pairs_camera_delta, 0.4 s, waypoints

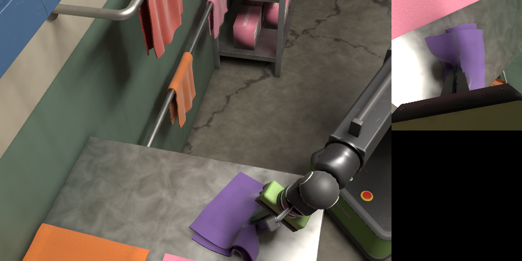R 151 208 1092, -33 37 87, -77 -63 -2, 6. Camera 1914, -9 -63 -77

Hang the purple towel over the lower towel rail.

position x=-31 y=-53 z=-33 rotation rx=+11.7 ry=-14.5 rz=+10.5 grip=-6
